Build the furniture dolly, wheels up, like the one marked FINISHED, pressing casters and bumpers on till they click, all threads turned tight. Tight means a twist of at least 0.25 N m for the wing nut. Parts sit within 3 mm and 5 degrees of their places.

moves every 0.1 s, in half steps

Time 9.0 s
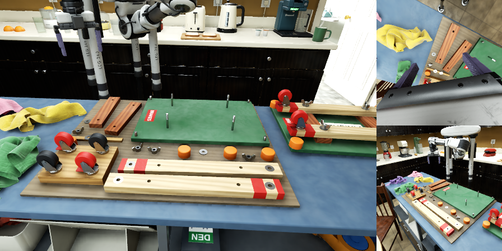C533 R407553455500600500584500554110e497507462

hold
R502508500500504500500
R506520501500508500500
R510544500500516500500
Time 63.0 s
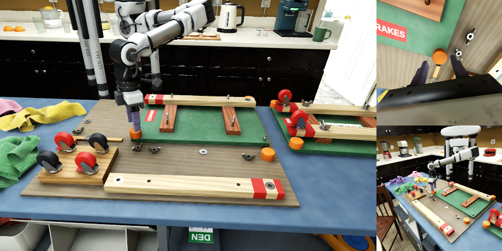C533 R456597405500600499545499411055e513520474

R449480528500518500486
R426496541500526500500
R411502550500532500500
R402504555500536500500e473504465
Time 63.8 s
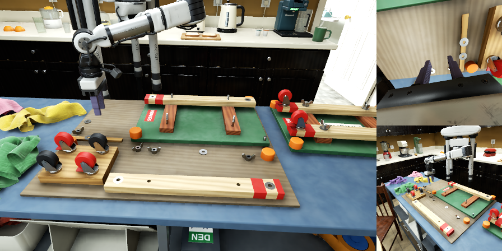C533 R421595425500600499502499400041e503518462

R413514548502532500500
R431534539502524500500
R455552527502516500500
R477552515500508500500
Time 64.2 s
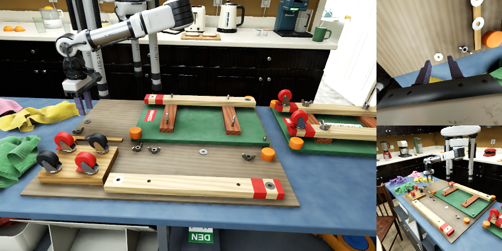C533 R407602433500600500484500401041e493521453

R493538505500504500500
R498520502
hold
hold
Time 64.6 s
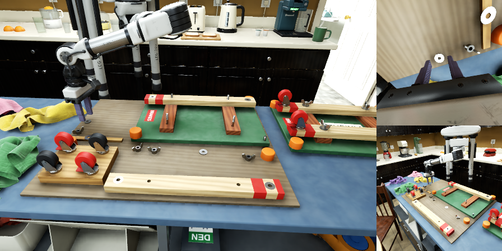C533 R405607434500600500482500402041e491524451

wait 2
R500510498
R500520498
R500526498502500502500
R500524498
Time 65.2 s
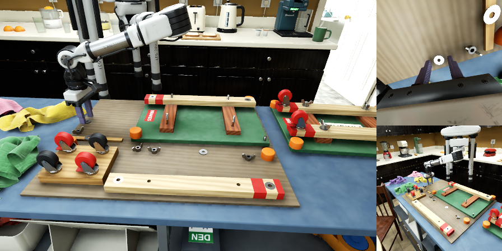C533 R405611434500600500482500402041e491526450

R500516500
hold
hold
R500502500500500500460
hold
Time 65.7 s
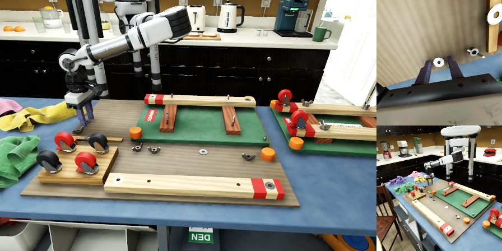C533 R406612434499600500483500402041e491527450

hold
hold
hold
hold
hold
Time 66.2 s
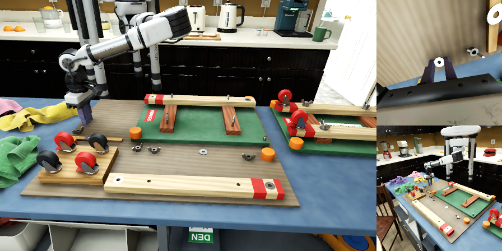C533 R406612433499600500482500402023e491527450

hold
R500490500
R502476500
R517460505
R537452512
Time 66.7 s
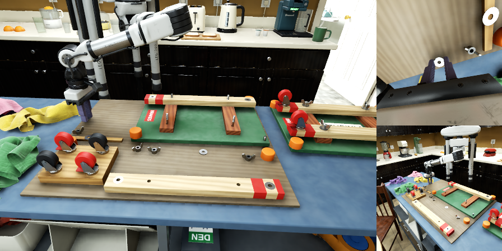C533 R407608434499600500482500402023e493524452

R562456520e554478552
R581466527
R592472529
R596472530
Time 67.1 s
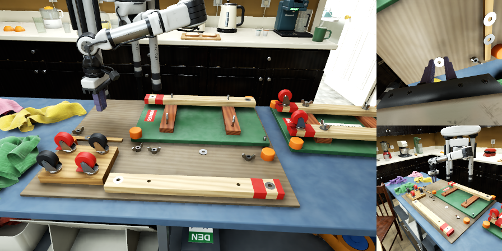C533 R420600438499600500482500402023e507519466

R598472532
R598472532
R598472530
R598472530e545494619
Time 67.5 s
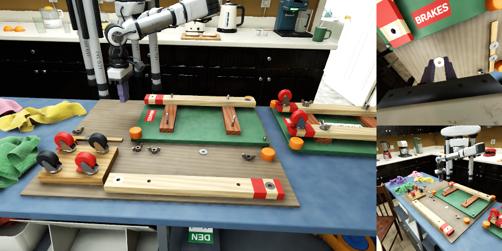C533 R443594446499600500482500402023e520515490

R598472532e538498624
R598474532e530504625
R598474532e518502623
R596474532
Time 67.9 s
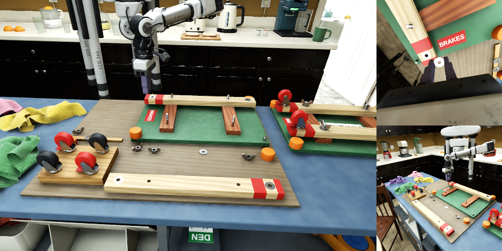C533 R464588452499600500482500402023e527515517

R594476530
R588486529
R569512522
R546536514
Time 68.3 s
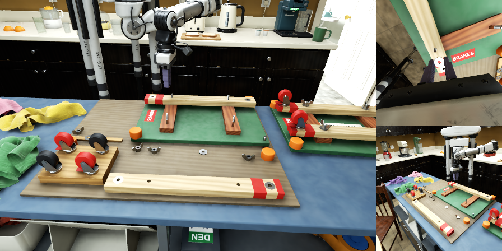C533 R482586458499600500482500402023e527517537

R523542506
R508532501
R500516498498500500500
hold
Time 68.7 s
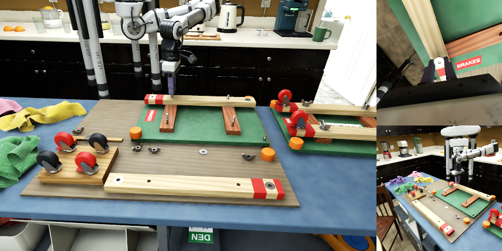C533 R485592459499600500482500402023e527520539

hold
R500500500
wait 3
R500500502502500498500
R500504502
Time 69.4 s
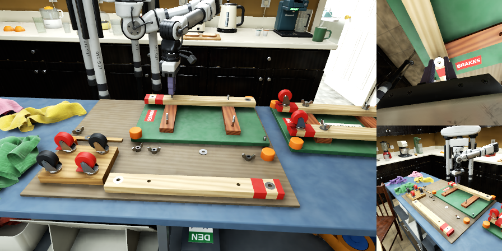C533 R485592459500600500482500402023e527520539

R498510502
R498518500
R500522500
R500524500
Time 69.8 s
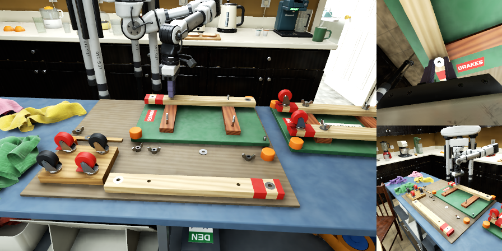C533 R485596459500600500482500402023e527521538

hold
hold
R500500500
hold
R500500500500500500518
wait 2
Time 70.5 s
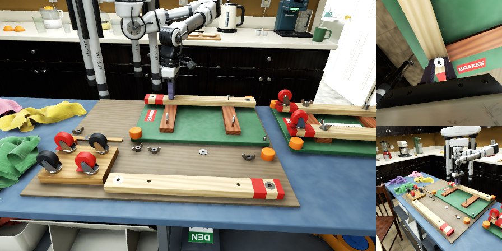C533 R485598459500600500482500402023e528522537

hold
hold
hold
hold
hold
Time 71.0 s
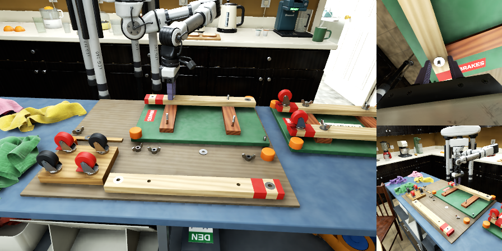C533 R485598459500600500482500402041e528522537

R502488500
R500472498
R491454490e497484491
R479448478
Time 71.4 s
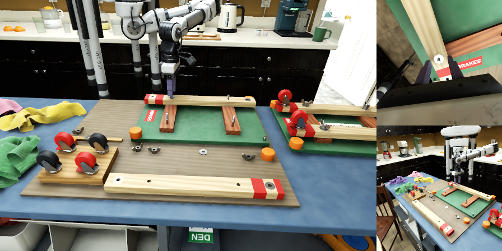C533 R484592458500600500483500402041e527520537

R458462459
R441482442
R429496429
R423500426
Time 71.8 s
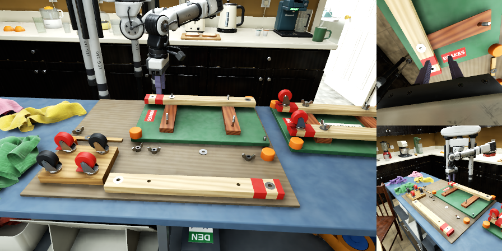C533 R473587447500600501482501402041e527516519

R421500424
R423500425
R423502425e466506385
R422502422
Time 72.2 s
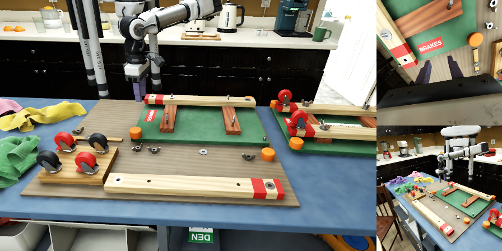C533 R457587431500600501482501402041e522515493

R422502422
R423500425
R423500425
R425504427
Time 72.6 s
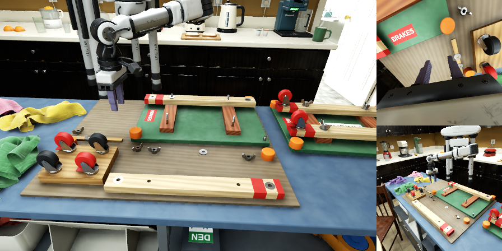C533 R440587415500600501482501402041e510516471

R435522437
R450540449
R471562469
R486576486
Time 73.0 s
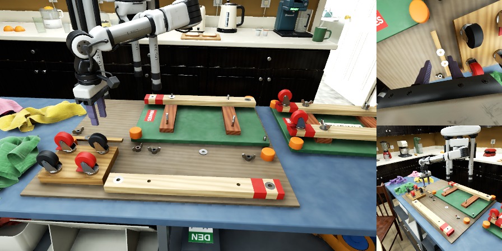C533 R429595404500600501482501402041e500521458

R497564495
R498540500
R500518500
hold
